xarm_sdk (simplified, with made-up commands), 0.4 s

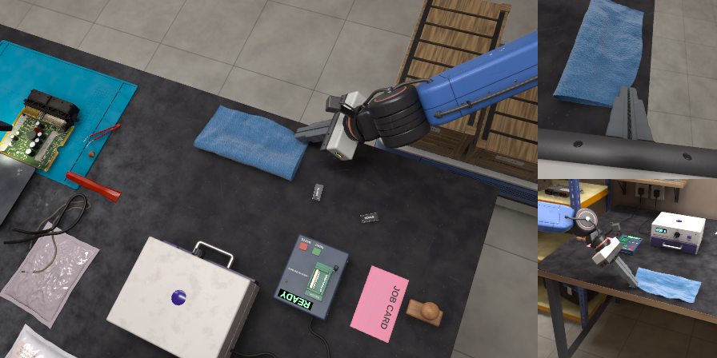R -544 -561 803, -69 1 -72, 1 100 0, 2. Camera -346 -953 1694, -24 28 -93, 92 37 -13
arm.set_servo_cartesian([-544.4, -560.9, 803.5, 179.8, -43.7, 179.7])
arm.set_gripper_position(10)

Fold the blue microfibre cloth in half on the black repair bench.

arm.set_servo_cartesian([-545.3, -559.8, 803.1, 179.9, -43.5, 179.7])
arm.set_gripper_position(90)
